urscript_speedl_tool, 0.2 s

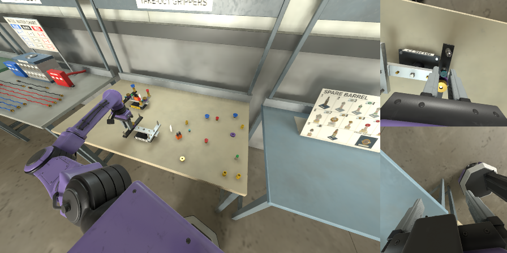R 525 447 -72, 0 100 0, -75 0 -66, 94. L -374 575 511, 0 100 0, -95 0 31, 23. Base. Head 34 48. Camera 669, 0 75 66, 100 0 0

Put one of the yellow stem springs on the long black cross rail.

speedl(in_tool([0.000, 0.000, 0.000, 0.00, 0.00, 0.00]), a=5) # right
rq_move(0) # right
speedl(in_tool([0.015, -0.091, -0.137, 0.01, 0.00, 0.00]), a=5) # left
rq_move(149) # left
set_base([0.000, 0.000, 0.00])
set_head([0.00, 0.00])
